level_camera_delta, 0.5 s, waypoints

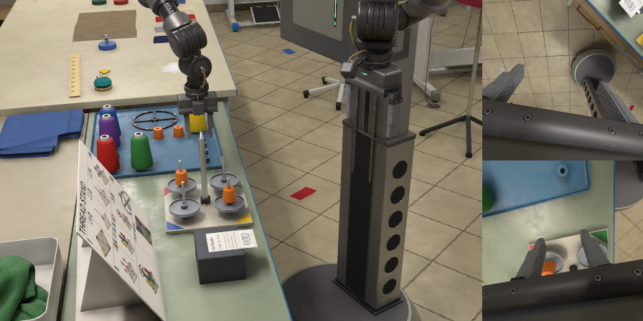R -149 836 1754, 0 100 0, 99 0 14, 52. L 244 572 1234, 0 100 0, -53 0 85, 110. Base. Camera 984, -2 47 88, 100 3 0

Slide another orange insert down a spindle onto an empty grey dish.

R401544666500461500500 L500500500 B500500500
